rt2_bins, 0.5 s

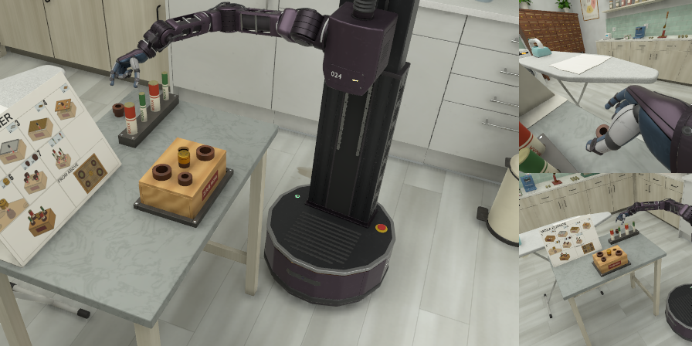R 441 -606 110, 65 27 -71, 38 -93 0, 41, tips 13 3 105, 13 76 106, 5 37 62, -8 33 55, -18 33 49. Base. Camera 1599 446 996, -70 -34 -63, -47 88 5

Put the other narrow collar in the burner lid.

0 124 111 96 128 128 128 126 128 128 128 128 128 128 128 128 128 128 128 128 128 128 128 128 128 128
